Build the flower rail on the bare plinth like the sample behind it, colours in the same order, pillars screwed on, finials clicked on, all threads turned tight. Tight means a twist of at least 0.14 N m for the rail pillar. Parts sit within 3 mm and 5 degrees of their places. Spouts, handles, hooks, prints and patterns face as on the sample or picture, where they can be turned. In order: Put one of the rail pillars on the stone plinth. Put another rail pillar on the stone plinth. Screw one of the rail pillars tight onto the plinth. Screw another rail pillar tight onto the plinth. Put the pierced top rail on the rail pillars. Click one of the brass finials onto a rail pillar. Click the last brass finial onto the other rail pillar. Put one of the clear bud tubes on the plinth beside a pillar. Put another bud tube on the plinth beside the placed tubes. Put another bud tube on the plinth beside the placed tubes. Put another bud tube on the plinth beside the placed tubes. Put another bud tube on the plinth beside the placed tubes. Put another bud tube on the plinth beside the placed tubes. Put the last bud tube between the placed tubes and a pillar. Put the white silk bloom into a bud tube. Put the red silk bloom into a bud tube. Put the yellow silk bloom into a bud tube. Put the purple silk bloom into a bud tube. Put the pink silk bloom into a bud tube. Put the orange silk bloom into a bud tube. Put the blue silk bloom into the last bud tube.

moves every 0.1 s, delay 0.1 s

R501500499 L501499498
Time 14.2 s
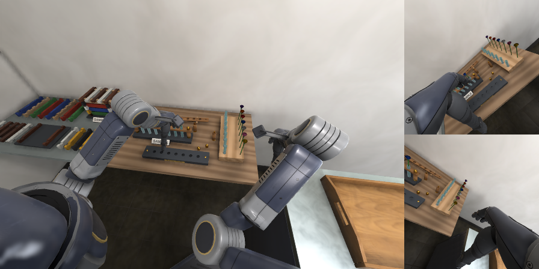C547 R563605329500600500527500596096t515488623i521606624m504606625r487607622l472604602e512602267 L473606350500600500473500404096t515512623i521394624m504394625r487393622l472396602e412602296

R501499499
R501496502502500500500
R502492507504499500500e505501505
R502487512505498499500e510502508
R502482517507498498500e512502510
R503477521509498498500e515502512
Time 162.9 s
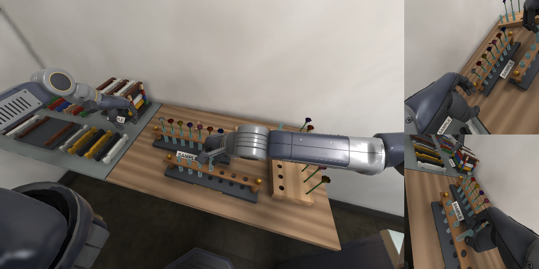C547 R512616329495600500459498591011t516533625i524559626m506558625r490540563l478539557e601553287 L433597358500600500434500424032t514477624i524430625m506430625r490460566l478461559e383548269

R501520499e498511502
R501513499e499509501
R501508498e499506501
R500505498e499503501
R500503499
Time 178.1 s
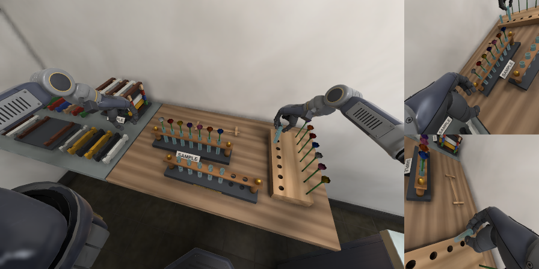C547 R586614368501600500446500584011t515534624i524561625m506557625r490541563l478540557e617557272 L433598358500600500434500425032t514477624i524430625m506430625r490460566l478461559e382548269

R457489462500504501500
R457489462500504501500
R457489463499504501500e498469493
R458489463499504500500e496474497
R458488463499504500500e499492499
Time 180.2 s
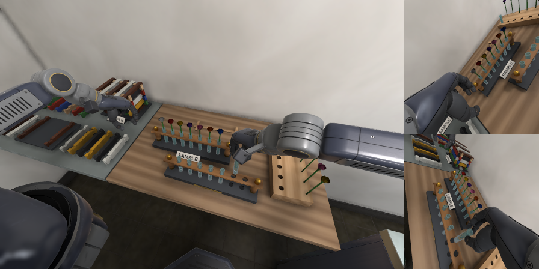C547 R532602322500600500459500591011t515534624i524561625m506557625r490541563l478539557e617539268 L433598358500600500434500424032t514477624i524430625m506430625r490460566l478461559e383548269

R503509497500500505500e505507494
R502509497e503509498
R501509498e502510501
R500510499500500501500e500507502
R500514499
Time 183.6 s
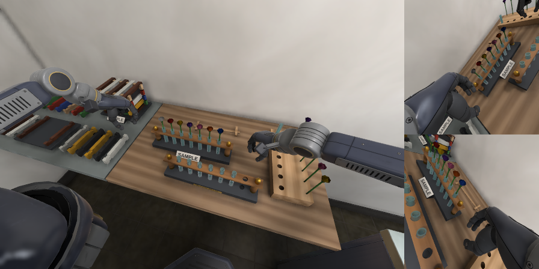C547 R557619342495600501479498598026t515526624i524568625m506567625r490541566l479539559e621548264 L433597358500600500434500424032t514477624i524430625m506430625r490460566l478461559e383547269

R535499537500514498500
R534499537500514498500e491504515
R534499538500514499500e489503517
R534499538500513499500e487505519
R533499538500512499500e485506520
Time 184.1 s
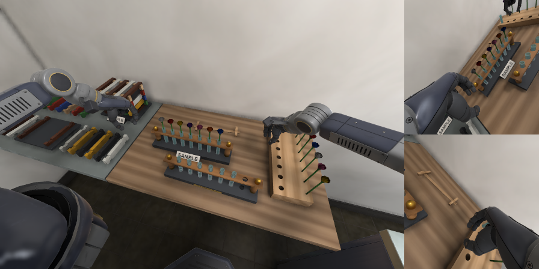C547 R576619363498600500505500600026t515527624i524568625m506567625r490541566l479539559e616550272 L433598358500600500434500424032t514477624i524430625m506430625r490460566l478461559e383548269

R533498539500512498500
R533498538500511498500
R530498534500509499500
R527498529500507499500
R521500520501504499500
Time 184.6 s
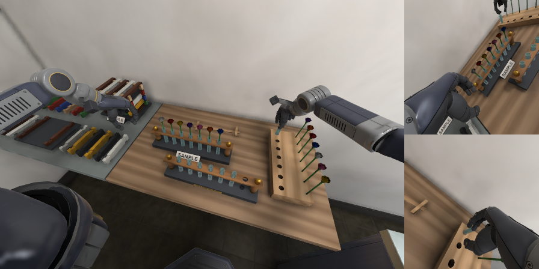C547 R593618384499600499524501597026t515527624i524568625m506567625r490541566l479539559e606556283 L433598358500600500434500424032t514477624i524430625m506430625r490460566l478461559e383548269

R515501512501502500500
R508500505501501500500
hold
hold
R501499498
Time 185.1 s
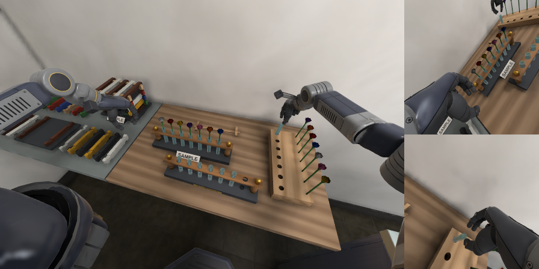C547 R598619389500600500527500596026t515527624i524568625m506567625r490541566l479539559e603558286 L433598358500600500434500424032t514477624i524430625m506430625r490460566l478461559e383548269

hold
hold
hold
R501503499
R501507499e497502502
R501511498
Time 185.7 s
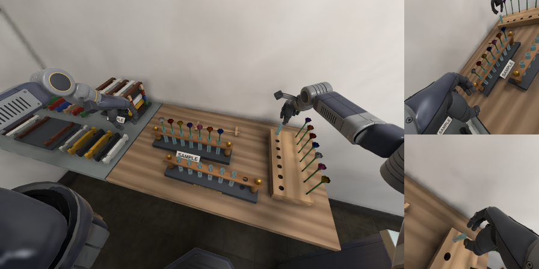C547 R599620389500600500527500596026t515527624i524568625m506567625r490541566l479539559e603558286 L433598358500600500434500424032t514477624i524430625m506430625r490460566l478461559e383548269

R501514498
R501515498
R500513498t500504500i500496500m500496500
R500509498t500505500i500495500m500495500
R500506498t500505500i500494500m500495500
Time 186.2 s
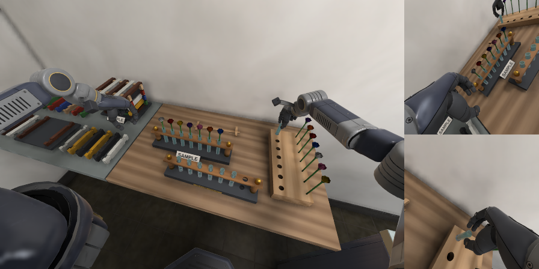C547 R599627389500600500527500596022t515529624i524565626m506565625r490541566l479539559e603561286 L433598358500600500434500424032t514477624i524430625m506430625r490460566l478461559e383548269

R501502499t500504500i500494500m500495500
Rt500504500i500494500m500495500
Rt500504500i500494500m500495500
Rt500499500i500500499m500495500
Rt501504499i499497499m500499499
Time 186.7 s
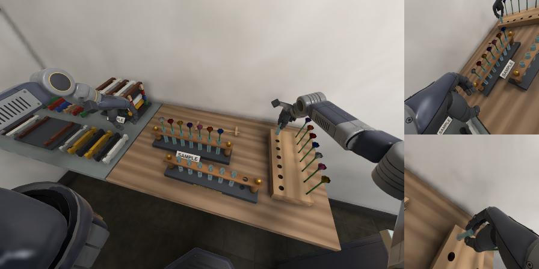C547 R599628389500600500527500596011t515532625i524558626m506558626r490541566l479539559e602562286 L433598358500600500434500425032t514477624i524430625m506430625r490460566l478461559e383548269

Rt501506498r500500499l500500499
R500498498r500500498l500500498
R500489498t500505499i500497499r500500497
R501479498t500504499
R499474497
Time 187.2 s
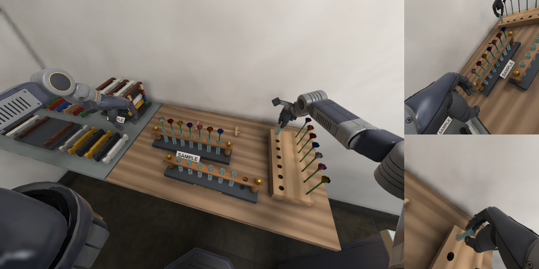C547 R599624389500600500527500596011t514533625i524559626m506559625r490541563l479539557e603560286 L433598358500600500434500425032t514477624i524430625m506430625r490460566l478461559e383548269

R496475495e503484498 Le500500501
R489480487
R480485478
R473488469
R469488462e514476483
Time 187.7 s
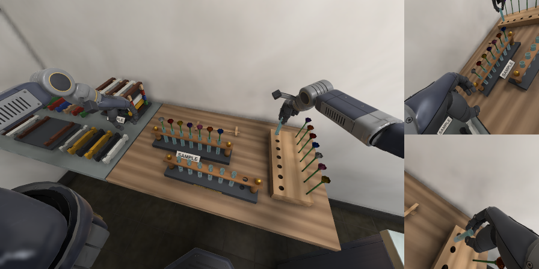C547 R591614380500600500527500596011t514533624i524558626m506559625r490541563l479539557e609551280 L433598358500600500434500425032t514477624i524430625m506430625r490460566l478461559e383548269

R467488459
R467488458
R467489459e506483488
R467490459t502504499l500500499e503481490
R467490458e501481491
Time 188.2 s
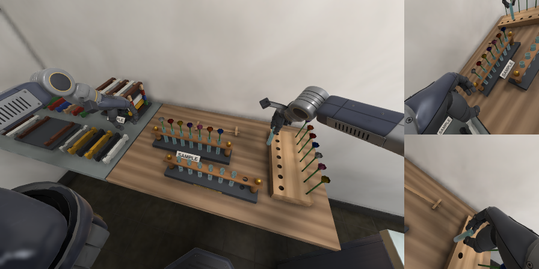C547 R573608358500600501527499596011t514533624i524558626m506559625r490541563l479539557e614539272 L433598358500600500434500424032t514477624i524430625m506430625r490460566l478461559e383548269

R468490458e503493493
R468489458e503502496
R468490458e501500499
R468491457e499505503
R468491458e496505507
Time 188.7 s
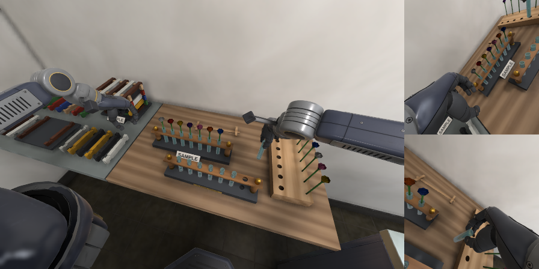C547 R555603335500600501528499596011t515533624i524559626m506559625r490541563l479539556e615537270 L433598358500600500434500425032t514477624i524430625m506430625r490460566l478461559e383548269

R471493462e493499509
R475495466e490495510
R480499474e491497510
R487501482e492499508
R494501491
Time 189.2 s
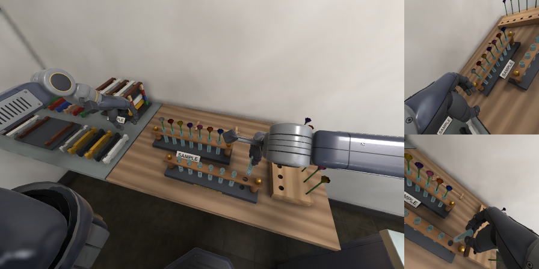C547 R543601320500600500528500596011t515533624i524559626m506559625r490541563l479539556e611535274 L433598358500600500434500425032t514477624i524430625m506430625r490460566l478461559e383548269

hold
R501499499
hold
hold
hold
R501503497501500501500
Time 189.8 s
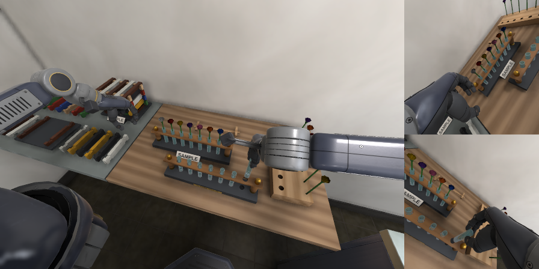C547 R543601319500600500527500596011t515533624i524559626m506559625r490541563l479539556e611535274 L433598358500600500434500425032t514477624i524430625m506430625r490460566l478461559e383548269

R502507496503500502500
R502509497
R501509497502500501500
R500509498
R500510498
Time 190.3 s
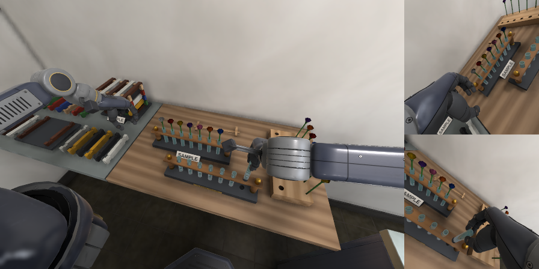C547 R543606318498600503528497596011t515533624i524559626m506559625r490541563l479539556e612539274 L433598358500600500434500425032t514477624i524430625m506430625r490460566l478461559e383548269

R501515499
R501520499e498509505
R501527499e497512507
R500530499e497517508
R500527498e497517507
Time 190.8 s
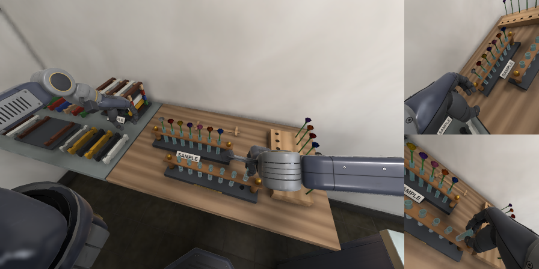C547 R543617318498600503528497596011t515533624i524559626m506559625r490541563l479539556e611545278 L433598358500600500434500424032t514477624i524430625m506430625r490460566l478461559e383548269

R501520498
R501513499
R501509499
R501505499
R501503499
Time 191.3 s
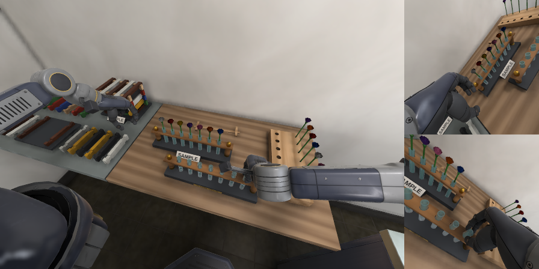C547 R543626318498600503527497596011t515533624i524559626m506559625r490541563l479539556e610550279 L433598358500600500434500424032t514477624i524430625m506430625r490460566l478461559e383548269

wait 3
R500501499t501502500i499498500
Rt500501500i500499500m500499500
Rt500498500i500501500m500502500
R501498498t500497500i500503500m500504500
R501489498t500496500i500505500m500505500
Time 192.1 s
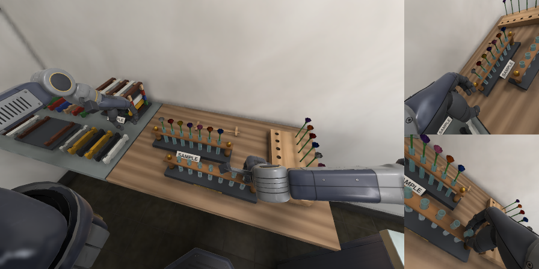C547 R543626318498600503528497596012t515532625i524559626m506559625r490541563l479539556e610551279 L433598358500600500434500425032t514477624i524430625m506430625r490460566l478461559e383548269

R502480500t501500500i500502500m500501500e503485495
R510479502500497500500t500493499i500509499m500507500r500500502l500500502
R519482504500494500500t500491499i500511499m500511500
R531485507500489500500t500491500r500500502
R540487509499485500500r500500502l500500501e532490447
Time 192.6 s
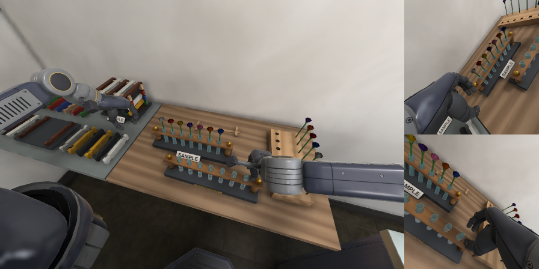C547 R549617320498600503521498598033t515523624i524571625m506570625r490540564l478539558e619542268 L433598358500600500434500425032t514477624i524430625m506430625r490460566l478461559e383548269

R543488510499482500500e529502444
R540489509500481499500l501500501e524511449
R537490508500481499500i499500500e515505458
R535491507500481499500e508498467
R535491507500480499500
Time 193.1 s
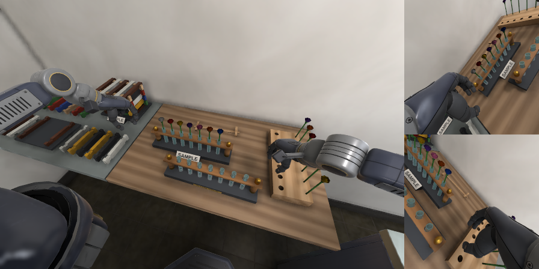C547 R570611326498600501488499599039t515519624i524574625m506573625r490540566l479539559e629543242 L433598358500600500434500425032t514477624i524430625m506430625r490460566l478461559e382548269

R535491507500480499500
R534491507500481499500
R535492506500481499500
R537491506500480499500
R539490506499480499500
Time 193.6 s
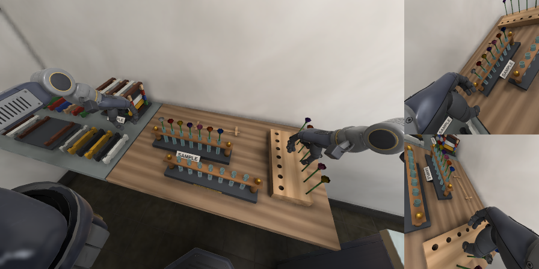C547 R589607330499600500454499589039t515519625i523574625m506573625r490540566l479539559e631552235 L433598358500600500434500424032t514477624i524430625m506430625r490460566l478461559e383548269

R539490506499482499500e499513510
R537491507500485499500e498507514
R529494507501489499500e498505513
R519498505500493500500e499503511
R509499502
